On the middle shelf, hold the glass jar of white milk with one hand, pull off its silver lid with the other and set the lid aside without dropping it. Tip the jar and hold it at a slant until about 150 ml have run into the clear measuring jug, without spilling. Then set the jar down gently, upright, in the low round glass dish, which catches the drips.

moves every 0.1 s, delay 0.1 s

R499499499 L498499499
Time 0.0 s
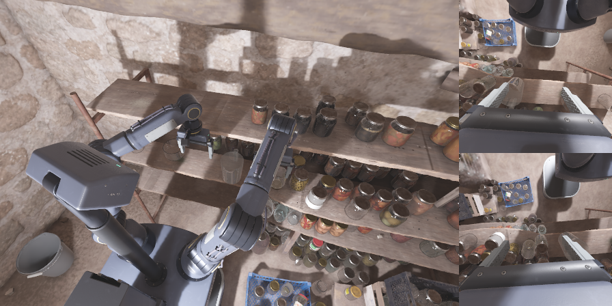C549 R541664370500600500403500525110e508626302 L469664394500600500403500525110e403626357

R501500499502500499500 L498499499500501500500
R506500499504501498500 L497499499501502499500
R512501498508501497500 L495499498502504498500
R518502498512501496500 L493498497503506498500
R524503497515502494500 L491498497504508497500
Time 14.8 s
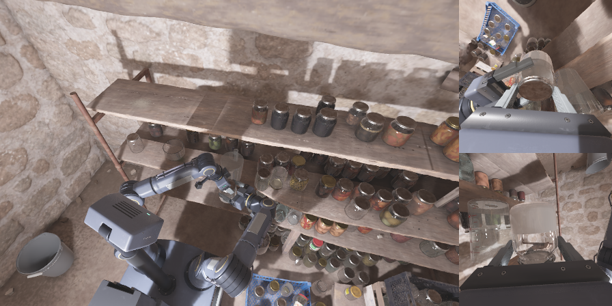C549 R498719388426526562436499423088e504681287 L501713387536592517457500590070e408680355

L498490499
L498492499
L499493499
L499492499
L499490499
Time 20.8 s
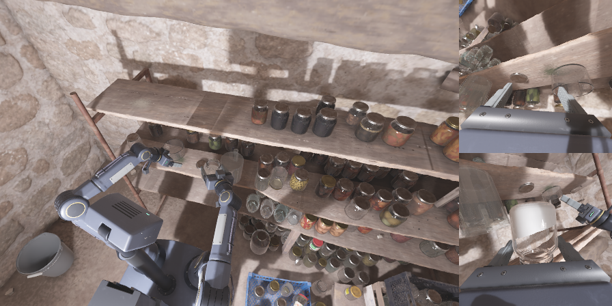C549 R482694402466527590408473473088e490684272 L424719430542579545427500568095e353680341

R501501516495508512500 L448488484499502501500
R501501517495507512500e496492516 L447488483499502501500e473513477
R501501517495507512500 L446488483499503501500
R501501517495507512500 L447488484499503501500
R501500516495507512500 L448488484499502501500
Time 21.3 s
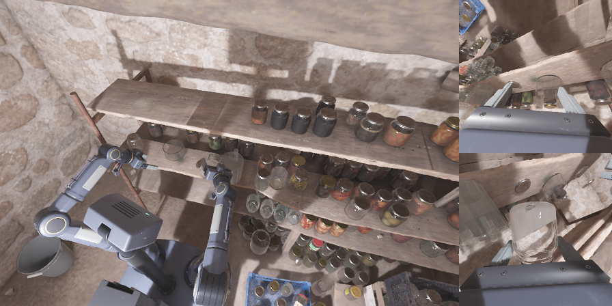C549 R482695412472529592413451489088e489680280 L396713421543580541430500572095e340687328

R501501516494507512500 L447487483499502501500
R501501514495507511500 L448488483499503501500
R501500512496506510500 L449488484
R501500509498504508500 L452488486500502501500
R501499506499503505500 L457489487499502501500
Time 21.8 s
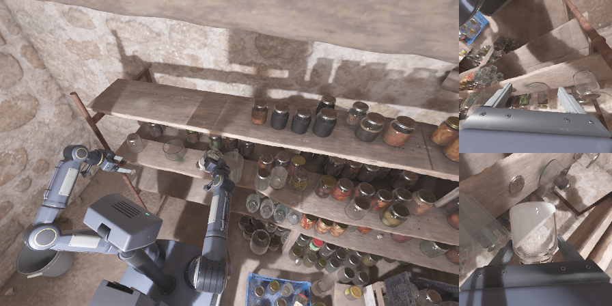C549 R483697419477532592423436503088e489678288 L369707413544581539434500575095e334692320

L467492489499502501500e494505498
L478495493
L490497497
R501499499500500501500 L498498499
L500499499
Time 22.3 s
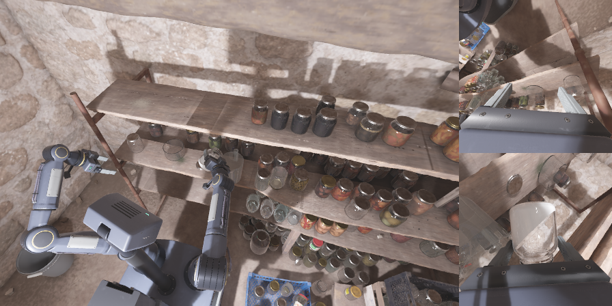C549 R483697420477532592425434504088e489678288 L358705410544582537435500576095e332694319

hold
hold
hold
R501499499 L502499500
R502499499
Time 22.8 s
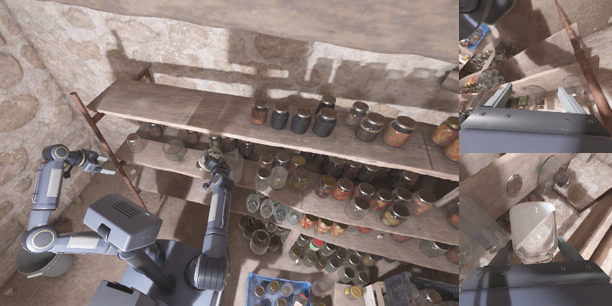C549 R483697420477533592425434505088e489678288 L358704410544582537435500576095e332694319

L502500499
hold
hold
hold
R506497500499500505500
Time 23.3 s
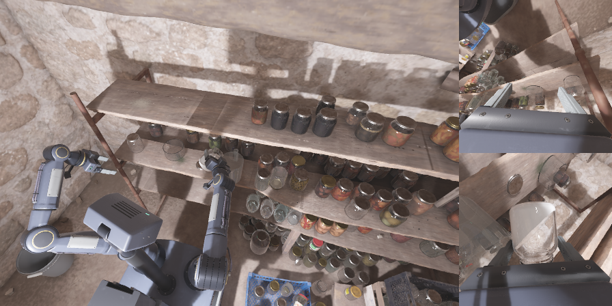C549 R483697420477533592425434505088e489678288 L359705410544582537435500576095e332694319

R512496501498500511500
R517495502497500514500
R518494503497500515500
R518493503497500516500
R517494503497500516500
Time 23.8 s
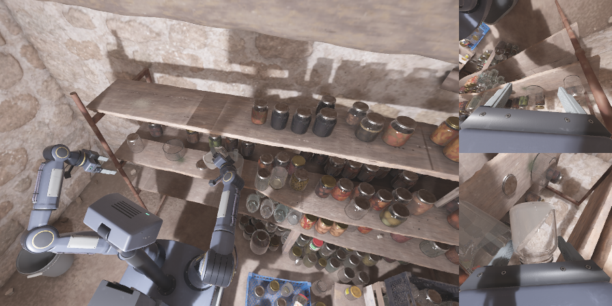C549 R491695422469531590443419509088e495677292 L359705410544582537435500576095e332694319

R515495502497501516500
R513498502497501516500
R508500501498500515500
R505503500498500513500
R502502499498500509500
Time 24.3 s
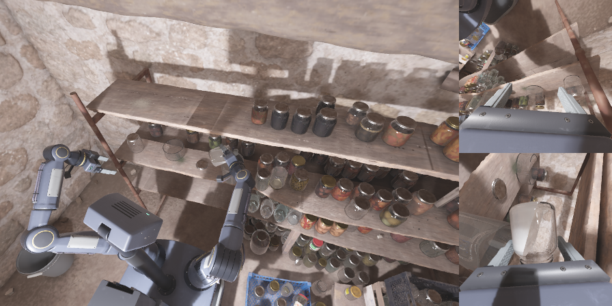C549 R497695423462527588466407514088e499678295 L359705410544582537435500576095e332694319

R501501499499500506500
R501500500499500505500
R501500500499500505500
R501499499499500505500
R501499499499500505500
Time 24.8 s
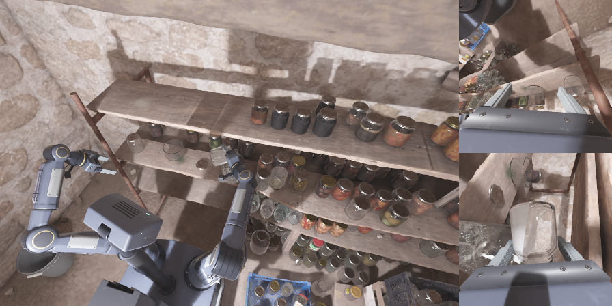C549 R497695423459525588475405516088e500678296 L359705410544582537435500576095e332694319

R501499499499500505500
R502499499500500505500
R502499499500500505500
R501499499499500505500
R501499499499500505500
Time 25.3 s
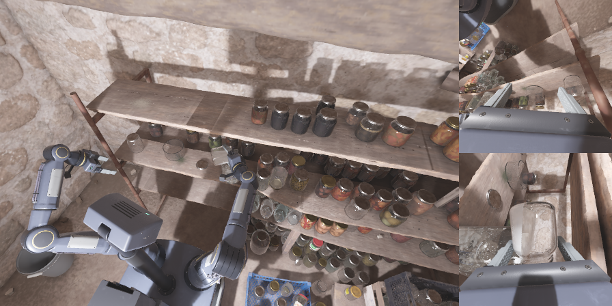C549 R498696423457523587483403518088e501678297 L359705410544582537435500576095e332694319

R501499499499500505500
R501499500499500505500
R501498500499500505500
R501498499500500505500
R501498499500500505500
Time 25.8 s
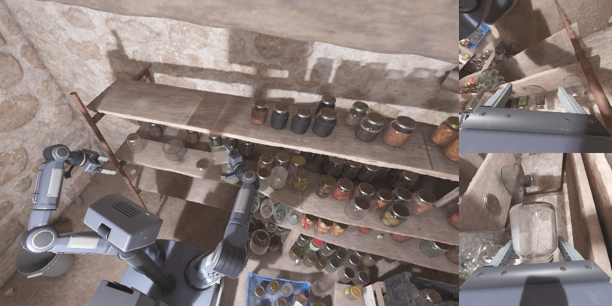C549 R498695423456522587490402520088e502678297 L359705410544582537435500576095e332694319

R501497499499500505500
R502497499499500505500
R502498499499500505500
R501498499499500504500
R501498499500500503500
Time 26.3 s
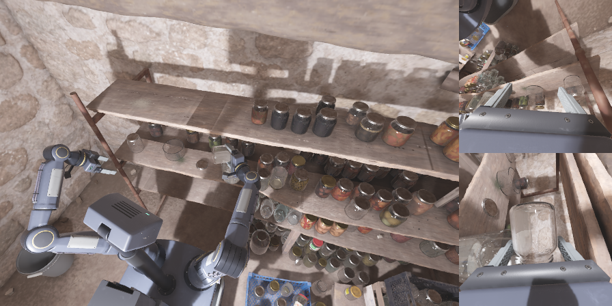C549 R499695423454520586499402522088e503678298 L359705410544582537435500576095e332694319

hold
hold
R500499499500500499500
R499500499501500495500
R497500499502500491500
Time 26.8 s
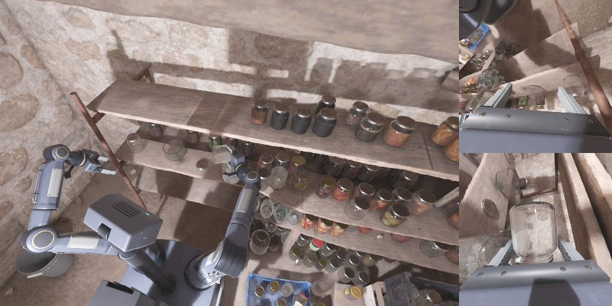C549 R499695423454520587497402521088e503678298 L359705410544582537435500576095e332694319

R496501498503500486500
R496500498504500483500
R496497498505500482500
R495495498504500482500
R493494497504500482500
